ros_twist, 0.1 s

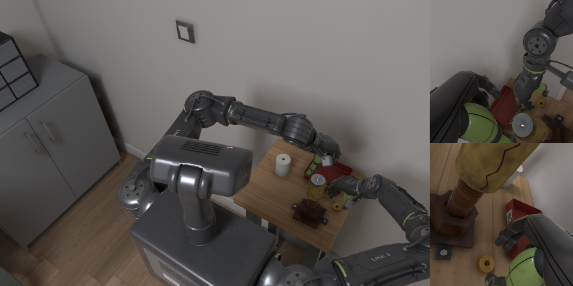R 533 -181 53, 1 0 -100, 42 91 0, 43, tips 15 18 124, 24 76 125, 6 76 125, -10 40 66, -22 39 60. L 459 -113 282, 0 0 -100, -88 48 0, 53, tips 15 3 124, 15 -88 122, 6 -43 74, -10 -40 66, -21 -39 60. Base. Camera -241 -273 1146, 52 42 -74, 57 -82 -7

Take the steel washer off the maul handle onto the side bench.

right_twist: {linear: {x: 0.000, y: 0.000, z: 0.000}, angular: {x: 0.00, y: 0.00, z: 0.00}}
right_gripper: {position: 0.043}
right_thumb: {thumb_x: 0.000, thumb_y: 0.000, thumb_z: 0.000}
right_index: {index_x: 0.000, index_y: 0.000, index_z: 0.000}
right_middle: {middle_x: 0.000, middle_y: 0.000, middle_z: 0.000}
right_ring: {ring_x: 0.000, ring_y: 0.000, ring_z: 0.000}
right_little: {little_x: 0.000, little_y: 0.000, little_z: 0.000}
left_twist: {linear: {x: -0.001, y: 0.000, z: -0.023}, angular: {x: 0.00, y: 0.00, z: 0.00}}
left_gripper: {position: 0.043}
left_thumb: {thumb_x: 0.000, thumb_y: 0.000, thumb_z: 0.000}
left_index: {index_x: 0.001, index_y: 0.016, index_z: -0.015}
left_middle: {middle_x: 0.000, middle_y: 0.000, middle_z: 0.000}
left_ring: {ring_x: 0.000, ring_y: 0.000, ring_z: 0.000}
left_little: {little_x: 0.000, little_y: 0.000, little_z: 0.000}
cmd_vel: {linear: {x: 0.000, y: 0.000}, angular: {z: 0.00}}
